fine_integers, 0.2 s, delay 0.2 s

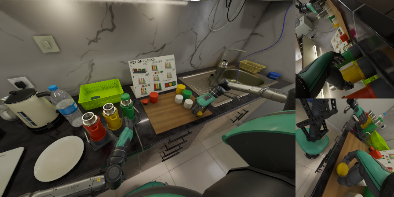R 355 -526 43, 0 0 -100, 9 100 0, 53, tips 15 13 124, 24 81 125, 6 81 125, -10 40 66, -21 39 60. L 407 -8 101, 94 29 -17, -30 96 0, 75, tips 15 -1 125, 21 -92 125, 4 -92 126, -12 -93 122, -27 -93 108. Base. Head -23 40. Camera 94 -33 550, 68 -30 -67, -39 -92 1
35533,-52608,4324,1414,31364,66,5263,1511,1309,12446,2359,8071,12540,588,8074,12521,-970,3996,6602,-2136,3855,5964,40725,-825,10067,-2598,17252,2227,7535,1509,-134,12464,2131,-9185,12532,353,-9153,12555,-1221,-9261,12177,-2742,-9345,10764,0,0,0,-3964,6987

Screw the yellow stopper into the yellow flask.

35536,-52610,4296,1412,31365,67,4366,1508,1848,12445,2359,7601,12524,588,7611,12520,-963,4003,6615,-2113,3855,5943,41588,-593,10135,-2626,17275,2194,7521,1510,-121,12469,2136,-9185,12530,358,-9134,12553,-1216,-9273,12177,-2740,-9354,10797,-2,11,0,-3966,6986
